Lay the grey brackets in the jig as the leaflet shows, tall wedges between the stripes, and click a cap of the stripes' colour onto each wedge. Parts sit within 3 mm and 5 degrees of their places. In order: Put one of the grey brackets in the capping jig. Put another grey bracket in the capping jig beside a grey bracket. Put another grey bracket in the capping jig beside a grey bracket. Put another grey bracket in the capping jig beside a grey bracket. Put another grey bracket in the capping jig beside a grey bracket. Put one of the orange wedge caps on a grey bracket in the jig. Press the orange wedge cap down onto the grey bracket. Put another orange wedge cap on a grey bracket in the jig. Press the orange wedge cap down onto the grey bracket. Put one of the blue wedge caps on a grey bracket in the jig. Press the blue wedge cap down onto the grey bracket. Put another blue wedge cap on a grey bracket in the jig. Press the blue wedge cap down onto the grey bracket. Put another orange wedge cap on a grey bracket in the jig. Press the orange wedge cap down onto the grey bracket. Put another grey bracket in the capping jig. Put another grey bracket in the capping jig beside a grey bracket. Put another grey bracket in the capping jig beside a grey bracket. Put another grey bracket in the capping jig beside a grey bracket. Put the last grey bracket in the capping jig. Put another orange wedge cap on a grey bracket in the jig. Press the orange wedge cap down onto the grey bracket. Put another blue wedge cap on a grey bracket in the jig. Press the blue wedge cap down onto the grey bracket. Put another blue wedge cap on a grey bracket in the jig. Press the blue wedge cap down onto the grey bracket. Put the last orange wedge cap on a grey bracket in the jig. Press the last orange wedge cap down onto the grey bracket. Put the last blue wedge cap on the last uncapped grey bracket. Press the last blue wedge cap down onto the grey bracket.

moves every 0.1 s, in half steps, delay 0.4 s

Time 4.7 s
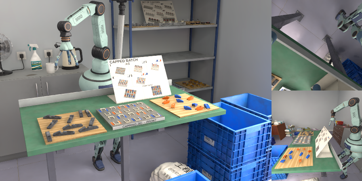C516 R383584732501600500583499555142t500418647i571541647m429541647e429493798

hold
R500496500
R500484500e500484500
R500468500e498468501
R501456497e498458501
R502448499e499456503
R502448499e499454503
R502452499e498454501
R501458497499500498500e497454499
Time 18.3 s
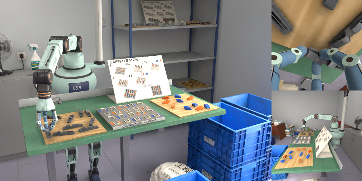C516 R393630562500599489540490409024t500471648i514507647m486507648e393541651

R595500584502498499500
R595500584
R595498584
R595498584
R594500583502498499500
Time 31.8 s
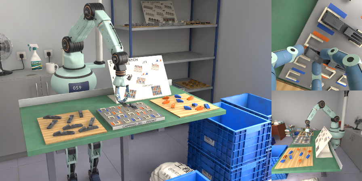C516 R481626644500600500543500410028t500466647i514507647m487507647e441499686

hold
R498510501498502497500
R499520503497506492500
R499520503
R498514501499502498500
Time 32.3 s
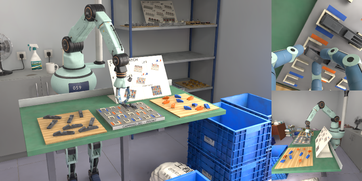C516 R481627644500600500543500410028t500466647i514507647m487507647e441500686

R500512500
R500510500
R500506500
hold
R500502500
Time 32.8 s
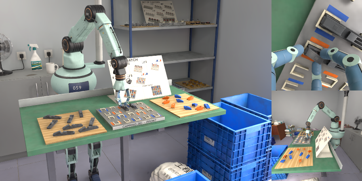C516 R481632645504600499540497408028t500466647i514507647m487507647e442501685

hold
Rt500506500i509505500m491505500
Ri507504499m493504499
Ri507504499m493504499
Ri508505500m491506500
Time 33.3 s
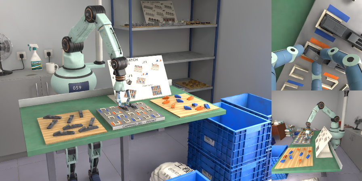C516 R481633645504600499540497408028t500466647i514507647m487507647e442502684

Ri505504501m494504501
hold
Ri500501500
hold
hold
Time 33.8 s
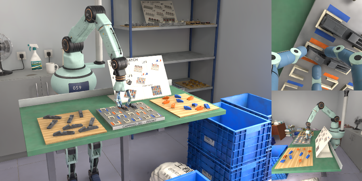C516 R481633645504600499540497408038t500472647i523512646m477513646e442502684

hold
R500482500
R497466499
R485460495500504500500
R469462491500510500500
R444466483500516500500
R420476477501522502500
R397488470503530501500
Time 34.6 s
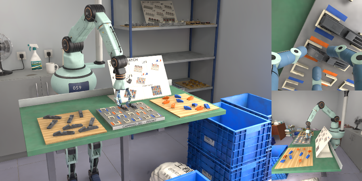C516 R481629644504600499540497408041t500472647i524514646m475514646e441500686

R384496466503534501500
R376500464502536503500
R376500464502536503500
R376500464501536502500
R376500464501536502500
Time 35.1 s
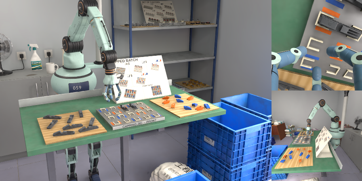C516 R464622639504600499523498403041t500472647i524514646m475514646e430492685

R378500463501534502500
R378500463499534503500
R379500465500534504500
R376500464502536503500
R376504464501536502500
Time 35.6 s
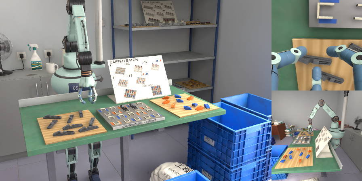C516 R430622630503600499490500401041t500472647i524514646m475514646e413489679

R377510466499534503500
R394518470499530503500
R414526476499526503500
R444528483499516503500
R468528490499510503500
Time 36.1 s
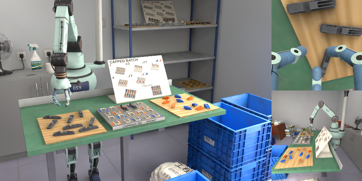C516 R397622620502600500458501409041t500472647i524514646m475514646e396492674

R486518497
R497506499
hold
hold
R503514498
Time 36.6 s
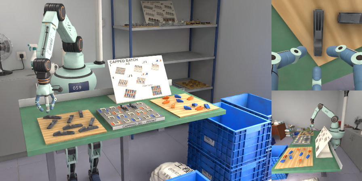C516 R376628614500600500441500420041t500472647i524514646m475514646e385499668

R505526497
R503528498
R502522499
R500514500
R500506500
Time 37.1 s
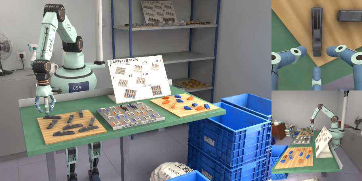C516 R376630613500600500440500420041t500472647i524514646m475514646e385500667

hold
hold
hold
Rt500513500i492495501m496503500
hold
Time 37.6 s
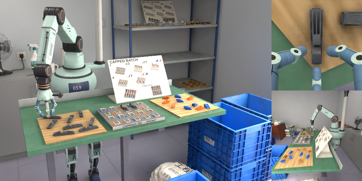C516 R377635613500600500440500420041t500472647i524514646m475514646e385504665

Ri491495500m496502500
Ri494496499
hold
Ri496498499
Ri495497499
Rt500502500i494496499
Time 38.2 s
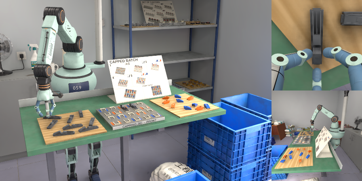C516 R377635613500600500440500420030t500484647i517510647m472517647e385504665

Rt500502499i493496498
Rt500503499i494495498
Rt500504498i495495496
hold
R500498500
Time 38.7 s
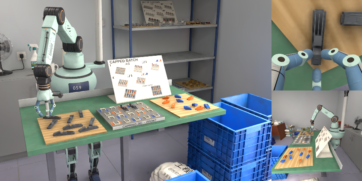C516 R377635613500600500440500420028t500484647i513508647m471517647e385503665

R500482500
R503466501
R514460503500494500500
R529462505500486500500
R554460511500476500500
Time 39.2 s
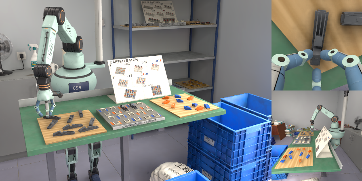C516 R377635613500600500440500420027t500484647i512508647m471517647e385503665

R576464516500466500500
R598476521500456500500
R612488524502450499500
R617496526503448501500
R617500526502446499500
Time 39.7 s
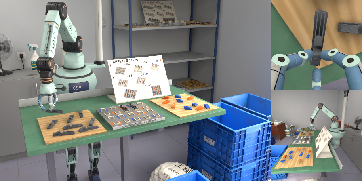C516 R383625614500600499449499414027t500484647i512509647m471517647e389496670

R616500524502448499500
R616500524500448500500
R616500524500448500500
R617500526501446497500
R616500527501448497500
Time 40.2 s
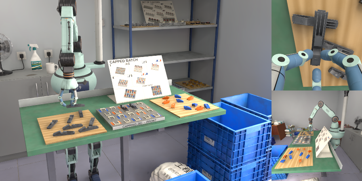C516 R412622621499600500492500400027t500484647i512509647m471517647e405492675

R615500525502448499500
R617502526500448500500
R616502524499448498500
R616500524501448497500
R615500525502448499500
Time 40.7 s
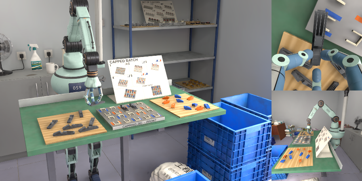C516 R444622628499600500541500409027t500484647i512509647m471517647e421493679

R616500524500448500500
R619500525500446500500
R615500525501448497500
R613502526501450497500
R601506522499454498500
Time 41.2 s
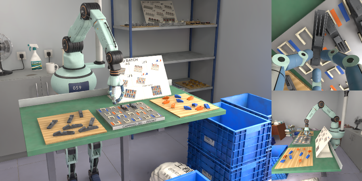C516 R476622635499600500579500439027t500484647i512509647m471517647e437499683

R581512516499464498500
R554520511500476500500
R532526506500486500500
R514522503499494498500
R506512501
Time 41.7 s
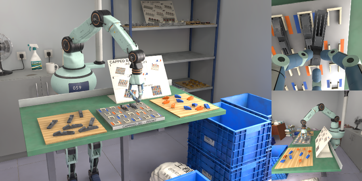C516 R506622642499600500599501483027t500484647i512509647m471517647e452510688

R500504500
hold
hold
hold
R498500504502494496500
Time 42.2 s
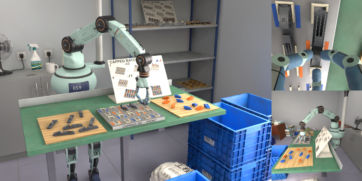C516 R515627644500600499600500496027t500484647i512509647m471517647e457517688

R497502507506488494500
R498508504
R499516503
R501520502
R500516500
R499512498
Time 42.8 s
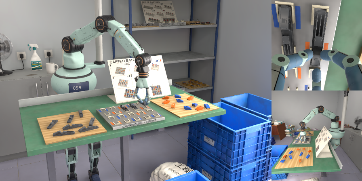C516 R514627644502600501600498500027t500484647i512509647m471517647e457516688

R500510500
hold
R500502500
hold
hold
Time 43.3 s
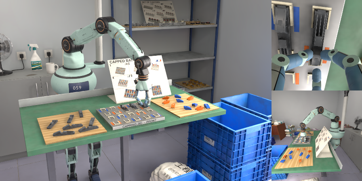C516 R514632645502600502600498501027t500484647i512509647m471517647e457519687

Rt500488499i507504499m505497500
Rt500491497
Rt500491497i507504499
Rt500492500i510506500
Rt500495502i507503501
hold
Rt500501501
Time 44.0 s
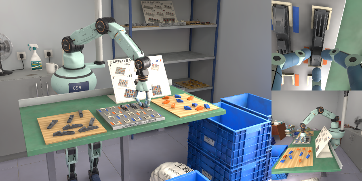C516 R514632645502600502600498501032t500477645i516510645m474515647e457519687

Rt500501501
hold
hold
hold
R500484500
R499466498
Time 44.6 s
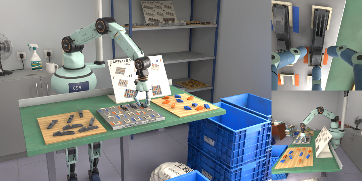C516 R514632645502600502600498501041t500471647i525515646m476514647e457519687

R490458492500506500500
R475462483501512502500
R457470465499520503500
R440480453497530502500
R422488440497538502500
R412496430498544501500
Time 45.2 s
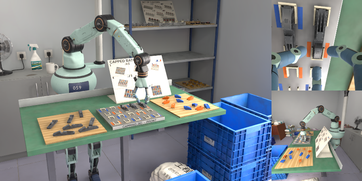C516 R513626643502600502600498498041t500471647i525515646m476514647e456516688

R408500428498546501500
R408500428497546502500
R406500429497546502500
R406500429497546502500
R408500428496546500500
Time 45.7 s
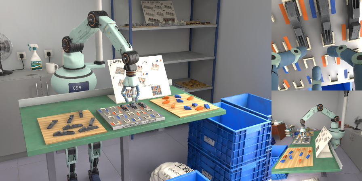C516 R494622628501600500594498466041t500471647i525515646m476514647e446510682

R407500426494546501500
R407500426494546501500
R408500428496546500500
R409500430496546500500
R409500430494546499500
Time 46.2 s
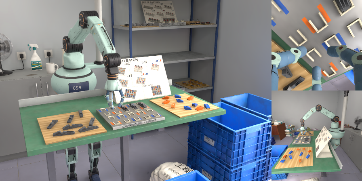C516 R468622608500600496571497429041t500471647i525515646m476514647e434509673

R409502430494544499500
R408500428494544499500
R408500428493546500500
R409500430493546500500
R408502428493546497500
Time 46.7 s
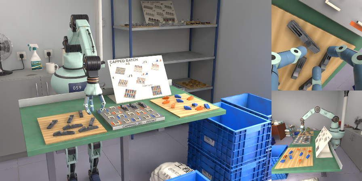C516 R443622589498600493534494406041t500471647i525515646m476514647e421514664

R411506429493544497500
R420516437493538497500
R436526450494530499500
R457530465494522499500
R476530480497512499500
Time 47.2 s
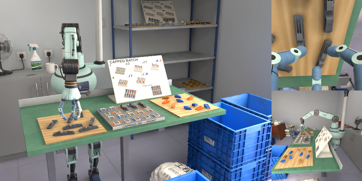C516 R418622569496599490491489401041t500471647i525515646m476514647e409526656

R489518490498506501500
R496506498498502501500
hold
hold
R503516501
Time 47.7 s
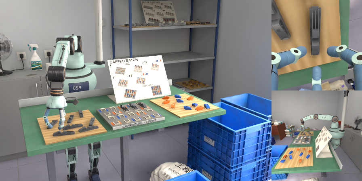C516 R405629559495599488470487406041t500471647i525515646m476514647e401546651

R504526500
R503528501
R500522500
R500514500
R500508500
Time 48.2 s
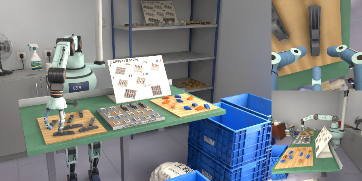C516 R405631559494599487470486406041t500471647i525515646m476514647e401547651

hold
hold
hold
Rt500510500i492495500m495503500
Rt500513500i492495501
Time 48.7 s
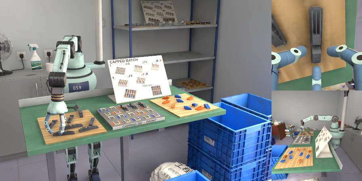C516 R406635559494599487470486406041t500471647i525515646m476514647e401551651

Ri492495501
Ri493496500
hold
hold
Rt500501500i496497499
Rt500502499i495497498
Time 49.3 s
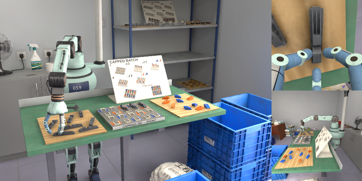C516 R406635559494599487470486406031t500483647i517510647m471517647e401551651

Rt500503499i494496497
Ri494495497
Rt500504499
Rt500504498i496494497
R500498500
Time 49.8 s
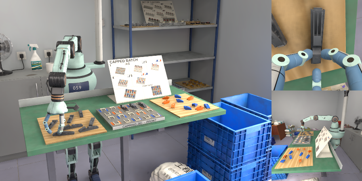C516 R406635559494599487470486406028t500484647i513509647m471517647e401551651

R500484500
R503468501500498500500
R511458510500492500500
R522460524503482501500
R542460540503468501500
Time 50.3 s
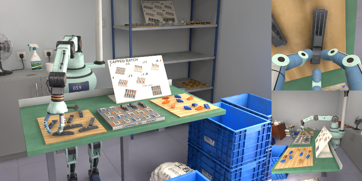C516 R406634559494599487470486406027t500484647i512508646m471517647e401551651

R560464559506454501500
R575474576507442500500
R586488585507432500500
R590498588506430501500
R591500589504428500500
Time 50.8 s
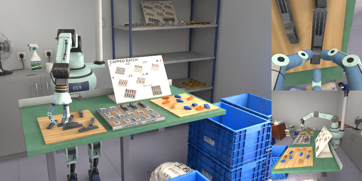C516 R412624565496599487488487402027t500484647i512508646m471517647e403534653

R591500589503428498500
R590498588503430498500
R590500588503430498500
R589500586502430496500
R590500588500430496500
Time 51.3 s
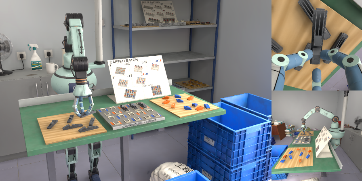C516 R436622589503600491549491413027t500484647i512508646m471517647e414513663

R586500585498432497500
R575504576498440497500
R561510561500450496500
R542520540500466496500
R525526525501480497500
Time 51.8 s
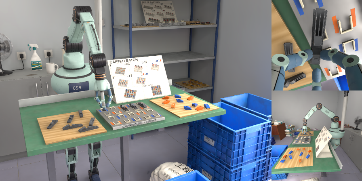C516 R461622613510599495592489462027t500484647i512508646m471517647e425502673

R511520510500492500500
R504512502500498500500
hold
hold
hold
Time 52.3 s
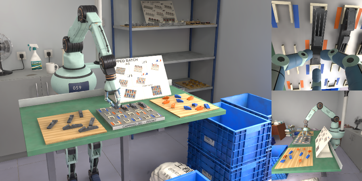C516 R473626625514599498599486496027t500484647i512508646m471517647e432502677

hold
R504500502499496506500
R505502504497494514500
R505510504497496511500
R503518501
R500518500
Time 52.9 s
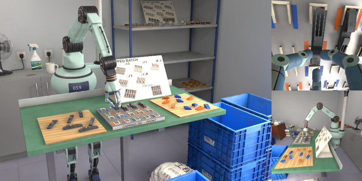C516 R473627625514599498599486496027t500484647i512508646m471517647e432503677

R500514500
R500514500
R500512500
hold
R500502500
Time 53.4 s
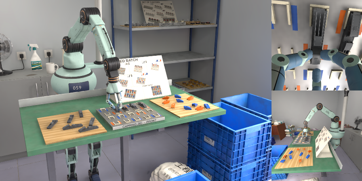C516 R474630626507600497600493499027t500484647i512508646m471517647e435505677

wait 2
Rt500488500i509505500m505497500
Rt500489498i507504499
Rt500490497i507505499
Rt500492500i510506500
Rt500497502i507503501
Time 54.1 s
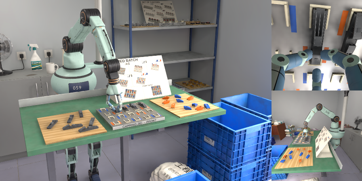C516 R474632626507600497600493499028t500484647i513508646m471517647e436506676

Rt500499502i504502501
Ri501500501
Rt500501500
hold
hold
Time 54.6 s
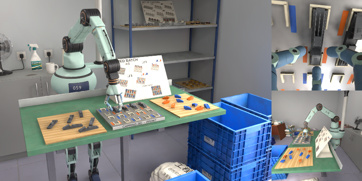C516 R474633626507600497600493499042t500470646i525514646m475514647e436506676

R500482500
R498466501500502500500
R488460503500508500500
R474464504503518501500
R452468506503532501500
R432476507506546501500
R413486512506558501500
